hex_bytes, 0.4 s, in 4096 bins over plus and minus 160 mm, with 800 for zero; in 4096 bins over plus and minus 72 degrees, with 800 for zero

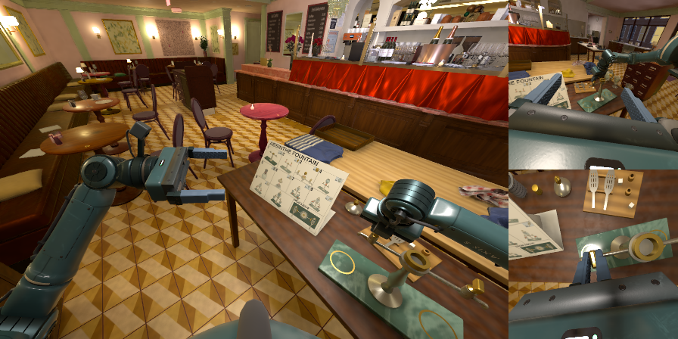R 354 429 300, 29 91 31, 72 1 -69, 11. L -69 213 285, 99 7 9, 9 11 -99, 110. Base. Head 0 36. Camera 1439, 0 59 81, 100 0 0

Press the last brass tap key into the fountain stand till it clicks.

80C7FF7E6800800800FFF800800800800800800000800800800800800
